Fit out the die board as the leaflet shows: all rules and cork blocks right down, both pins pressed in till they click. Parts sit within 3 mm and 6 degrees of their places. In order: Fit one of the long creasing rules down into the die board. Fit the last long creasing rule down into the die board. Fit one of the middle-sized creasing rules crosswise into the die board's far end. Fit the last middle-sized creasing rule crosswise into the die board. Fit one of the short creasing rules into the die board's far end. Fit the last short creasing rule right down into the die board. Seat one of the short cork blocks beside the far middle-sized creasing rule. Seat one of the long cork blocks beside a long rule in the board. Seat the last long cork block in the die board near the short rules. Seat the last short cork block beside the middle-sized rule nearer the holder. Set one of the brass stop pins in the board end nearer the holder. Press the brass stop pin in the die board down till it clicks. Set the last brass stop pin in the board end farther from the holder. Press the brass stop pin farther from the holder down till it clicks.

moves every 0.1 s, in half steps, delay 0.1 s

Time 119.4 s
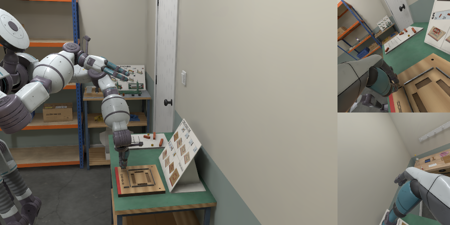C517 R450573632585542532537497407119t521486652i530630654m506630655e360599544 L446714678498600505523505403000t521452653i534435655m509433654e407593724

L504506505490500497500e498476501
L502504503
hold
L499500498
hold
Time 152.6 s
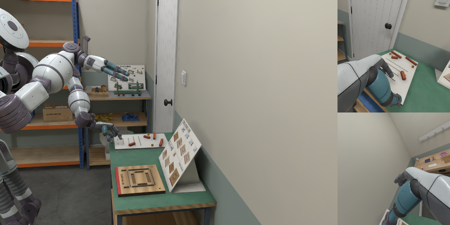C517 R451573632585543532537497407119t521486652i530630654m506630655e360599544 L422713771563567461448500415041t521484654i521400655m509446593e326624855

L556476526500514500500e492470509
L564472530500518500500e493468508
L565478531500518500500
L557494527500516500500
L540514517500510500500
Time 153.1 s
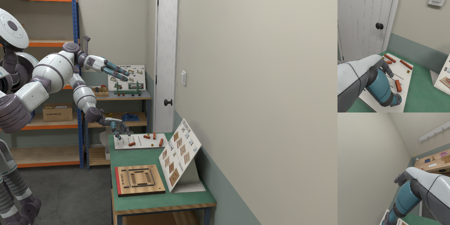C517 R451573632585543532537497407119t521486652i530630654m506630655e360599544 L436708777558567454437500422041t521484654i521400655m509446593e324618856

L522528509500506500500
L505530504
L501522502
hold
hold
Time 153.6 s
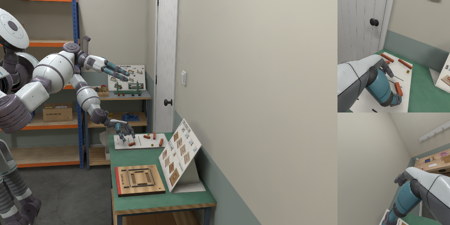C517 R451573632585543532537497407119t521486652i530630654m506630655e360599544 L442713779555567450433500426041t521484654i521400655m509446593e326620856

hold
L500502500
hold
hold
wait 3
L505502496
